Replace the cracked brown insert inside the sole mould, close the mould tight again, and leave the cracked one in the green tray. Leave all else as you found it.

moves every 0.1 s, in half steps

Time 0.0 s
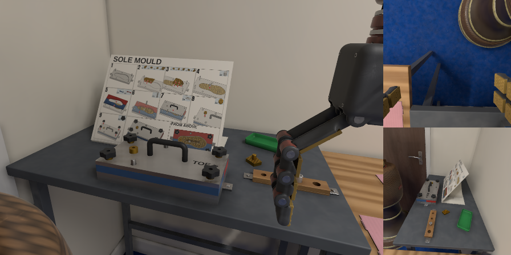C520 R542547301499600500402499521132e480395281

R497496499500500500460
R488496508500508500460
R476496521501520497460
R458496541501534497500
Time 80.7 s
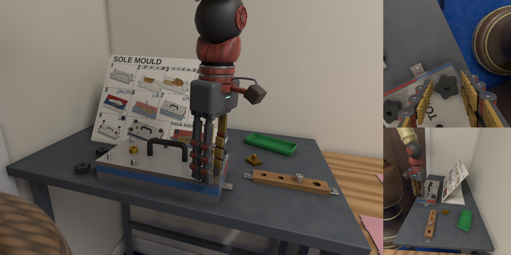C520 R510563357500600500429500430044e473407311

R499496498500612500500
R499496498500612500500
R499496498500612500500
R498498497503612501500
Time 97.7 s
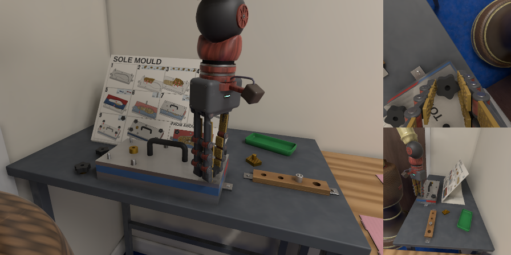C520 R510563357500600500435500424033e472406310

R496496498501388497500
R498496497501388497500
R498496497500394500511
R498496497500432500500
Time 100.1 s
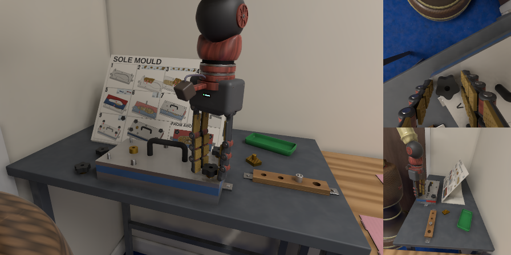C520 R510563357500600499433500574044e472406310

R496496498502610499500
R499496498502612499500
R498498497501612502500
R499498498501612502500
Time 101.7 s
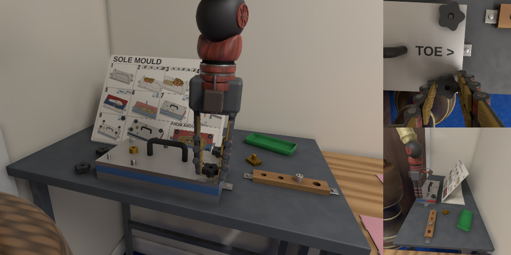C520 R510562357500600500598500481034e472406310

hold
R499496498500452500500
R499496498500406500500
R497496499501390497500
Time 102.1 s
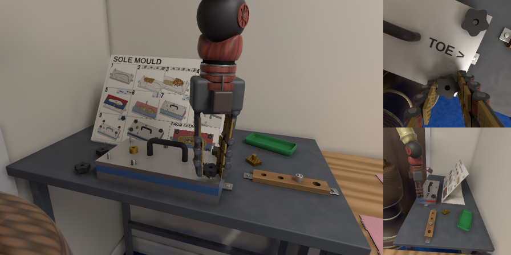C520 R510562357499600500599501515033e473406310

R497496499501388497500
R497496499500388500500
R497496499500388500500
R497496499502388499500
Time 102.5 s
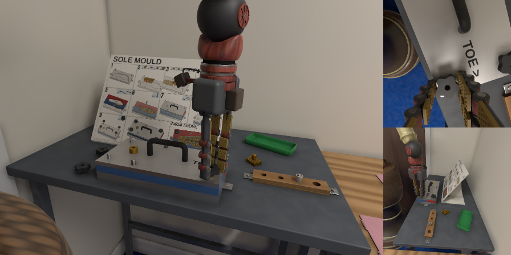C520 R510562357499600500555501583033e473406310

R496496498502388499500
R496494498499388498500
R496494498500388500500
R496494498500388500500
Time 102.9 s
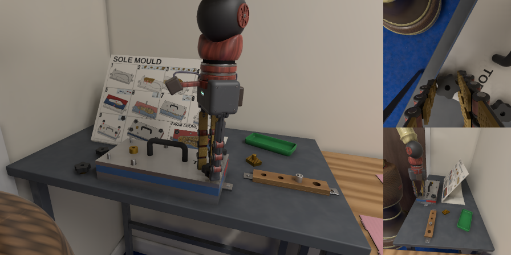C520 R510562357500600500465500594033e472406310

R496494498500388500500
R496494498500388500500
R496494498500388500500
R496494498500388500500
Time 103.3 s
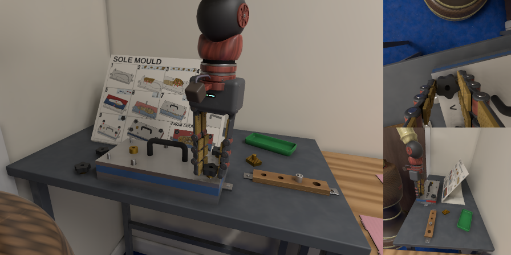C520 R510562357500600500407500537033e472406310

R496494498499388498500
R496494498499388498500
R496494498500388500500
R496492498499388498500
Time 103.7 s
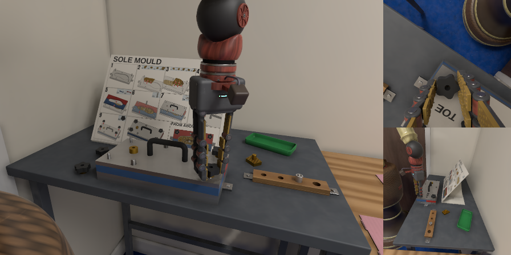C520 R510562357500600500411500455033e472406310

R498492497499388498500
R498492497500388500500
R498492497502388499500
R498492497501388497500
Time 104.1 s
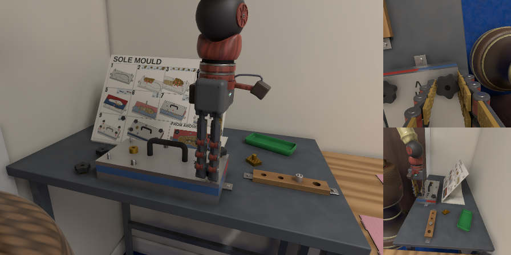C520 R510562357500600500473500404033e472406310

R498492497501388497500
R498492497502388499500
R498492497500396500500
R498492497500434500500
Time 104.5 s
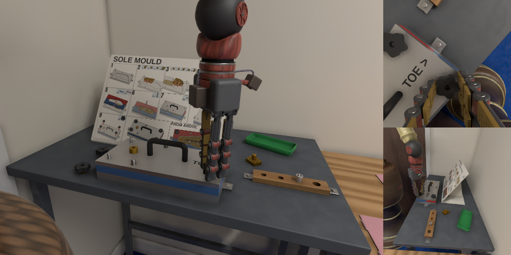C520 R510562357500600500548500413033e472406310

hold
hold
R499498498500500500500
hold
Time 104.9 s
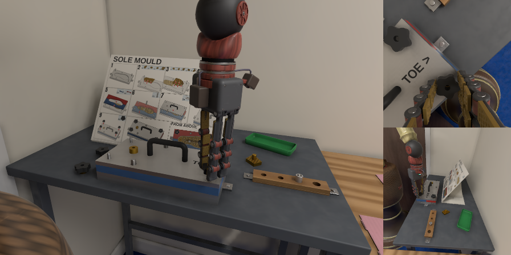C520 R510562357500600500552500415033e472406310

hold
R497482499500502500500
R500468500500506500500
R510466500500526500500
